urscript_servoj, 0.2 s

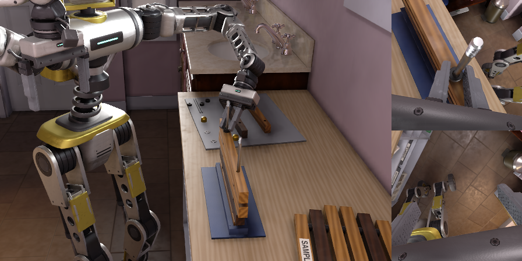R joints -7 123 29 110 -52 95 -147, 336 -322 437, 0 0 -100, 0 -100 0, 110. L joints 80 73 -99 111 -56 48 -68, 393 195 186, 7 -71 -71, -100 -9 0, 19. Torso joints 464. Base. Camera 1054 -799 778, -55 70 -46, 78 62 1
servoj([-0.1199, 2.1554, 0.5133, 1.9261, -0.8992, 1.6631, -2.5635]) # right
rq_move(0) # right
servoj([1.3949, 1.2743, -1.7232, 1.9319, -0.9857, 0.8331, -1.1846]) # left
rq_move(211) # left
set_torso([0.464])
set_base([0.000, 0.000, 0.0000])

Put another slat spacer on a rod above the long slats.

servoj([1.3955, 1.2709, -1.7236, 1.9252, -0.9834, 0.8413, -1.1823]) # left
rq_move(176) # left
set_base([0.000, 0.000, -0.0001])
